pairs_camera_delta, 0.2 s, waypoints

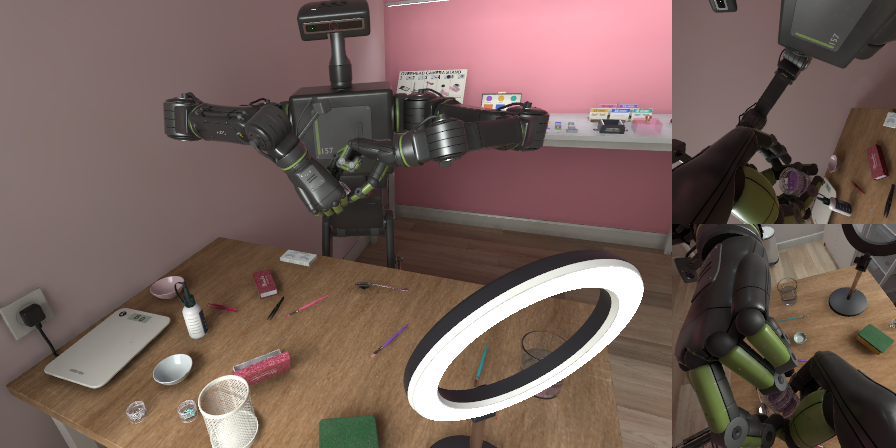R 8 -43 838, 29 34 90, 58 68 -45, 3, tips 15 28 124, 18 46 123, 7 46 60, -10 44 56, -22 42 50. L 16 -78 810, -63 71 31, 57 70 -44, 46, tips 16 -16 124, 24 -76 125, 6 -76 125, -10 -41 59, -22 -41 53. Base. Camera 621, -8 -89 -45

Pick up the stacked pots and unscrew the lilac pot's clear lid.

R: position x=+0 y=+0 z=+0 grip=-3 thumb thumb_x=+1 thumb_y=+25 thumb_z=-8 index index_x=+4 index_y=-20 index_z=-11 middle middle_x=+0 middle_y=-1 middle_z=+2 ring ring_x=+0 ring_y=+0 ring_z=+0 little little_x=+0 little_y=+0 little_z=+0 | L: position x=+1 y=+0 z=+1 rotation rx=-0.2 ry=+0.0 rz=+0.0 grip=+1 thumb thumb_x=-1 thumb_y=-1 thumb_z=+0 index index_x=+0 index_y=+0 index_z=+0 middle middle_x=+0 middle_y=+1 middle_z=+0 ring ring_x=+0 ring_y=+0 ring_z=+4 little little_x=+1 little_y=+1 little_z=+3 | base forward=+0 left=+0 turn_left=+0.0
